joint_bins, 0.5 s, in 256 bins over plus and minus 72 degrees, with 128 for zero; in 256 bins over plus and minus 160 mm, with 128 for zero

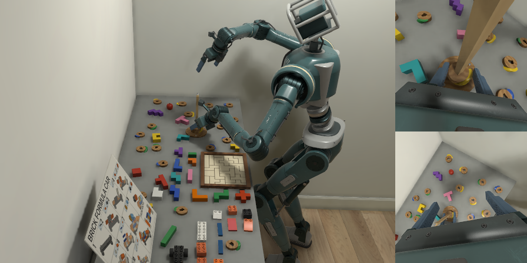R joints 108 -10 -86 70 -103 102 97, 497 99 297, 47 -17 -87, -34 -94 0, 110. L joints 10 55 -28 121 -144 50 22, 479 230 37, 68 -30 -67, -41 -91 0, 56. Torso joints 345. Base. Camera -349 1998 1135, 37 -78 -50, -90 -44 3

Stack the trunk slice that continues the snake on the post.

129 128 128 130 129 129 130 255 127 129 129 130 128 129 129 162 128 128 128 128
